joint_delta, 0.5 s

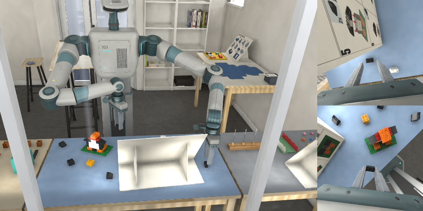R joints 67 15 -90 125 -112 97 -14, 391 9 131, 0 0 -100, -85 -53 0, 31. L joints 66 53 -84 74 80 -73 -72, 644 477 50, 0 0 -100, -100 6 0, 52. Torso joints 808. Base. Camera 1714 17 934, -88 15 -45, 15 99 3

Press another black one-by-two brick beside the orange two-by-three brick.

R503573559515530521662470 B500500500
